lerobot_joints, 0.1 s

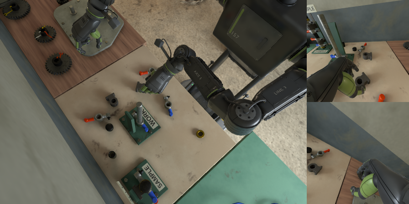R joints 123 59 -123 96 79 -59 50, 560 -354 184, -1 1 -100, 98 -18 -1, 27, tips 15 18 124, 15 76 125, 6 44 74, -10 40 66, -21 39 60. L joints 83 -2 -101 99 34 -85 142, 452 -161 56, 20 -46 -87, -92 -39 -1, 30, tips 15 -16 124, 15 -78 125, 6 -43 74, -10 -40 66, -21 -40 59. Torso joints 405. Camera 688 134 796, -27 -26 -93, -78 62 6
{"right_j1.pos": 123.3, "right_j2.pos": 59.3, "right_j3.pos": -122.9, "right_j4.pos": 96.0, "right_j5.pos": 78.5, "right_j6.pos": -58.9, "right_j7.pos": 50.2, "right_grip.pos": 28, "right_thumb_x.pos": 14.8, "right_thumb_y.pos": 17.9, "right_thumb_z.pos": 124.3, "right_index_x.pos": 15.0, "right_index_y.pos": 76.2, "right_index_z.pos": 125.3, "right_middle_x.pos": 6.4, "right_middle_y.pos": 43.6, "right_middle_z.pos": 74.0, "right_ring_x.pos": -9.7, "right_ring_y.pos": 40.5, "right_ring_z.pos": 65.7, "right_little_x.pos": -21.1, "right_little_y.pos": 39.3, "right_little_z.pos": 59.6, "left_j1.pos": 82.7, "left_j2.pos": -2.3, "left_j3.pos": -101.2, "left_j4.pos": 98.9, "left_j5.pos": 34.1, "left_j6.pos": -85.1, "left_j7.pos": 142.0, "left_grip.pos": 31, "left_thumb_x.pos": 14.6, "left_thumb_y.pos": -15.7, "left_thumb_z.pos": 124.3, "left_index_x.pos": 15.0, "left_index_y.pos": -78.1, "left_index_z.pos": 125.4, "left_middle_x.pos": 6.1, "left_middle_y.pos": -43.4, "left_middle_z.pos": 74.2, "left_ring_x.pos": -10.2, "left_ring_y.pos": -40.2, "left_ring_z.pos": 65.9, "left_little_x.pos": -21.2, "left_little_y.pos": -39.5, "left_little_z.pos": 59.0, "t1.pos": 405.1}

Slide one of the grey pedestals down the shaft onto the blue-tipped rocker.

{"right_j1.pos": 123.4, "right_j2.pos": 59.3, "right_j3.pos": -122.9, "right_j4.pos": 95.9, "right_j5.pos": 78.6, "right_j6.pos": -58.9, "right_j7.pos": 50.2, "right_grip.pos": 28, "right_thumb_x.pos": 15.2, "right_thumb_y.pos": 18.0, "right_thumb_z.pos": 124.3, "right_index_x.pos": 15.5, "right_index_y.pos": 76.0, "right_index_z.pos": 125.3, "right_middle_x.pos": 6.4, "right_middle_y.pos": 43.4, "right_middle_z.pos": 73.9, "right_ring_x.pos": -9.7, "right_ring_y.pos": 40.6, "right_ring_z.pos": 65.1, "right_little_x.pos": -20.8, "right_little_y.pos": 39.3, "right_little_z.pos": 59.6, "left_j1.pos": 78.4, "left_j2.pos": -1.6, "left_j3.pos": -100.1, "left_j4.pos": 98.3, "left_j5.pos": 30.1, "left_j6.pos": -84.8, "left_j7.pos": 139.4, "left_grip.pos": 32, "left_thumb_x.pos": 14.7, "left_thumb_y.pos": -15.5, "left_thumb_z.pos": 124.3, "left_index_x.pos": 15.0, "left_index_y.pos": -78.2, "left_index_z.pos": 125.5, "left_middle_x.pos": 6.4, "left_middle_y.pos": -43.5, "left_middle_z.pos": 73.4, "left_ring_x.pos": -10.2, "left_ring_y.pos": -40.2, "left_ring_z.pos": 66.0, "left_little_x.pos": -20.9, "left_little_y.pos": -39.6, "left_little_z.pos": 59.1, "t1.pos": 405.0}
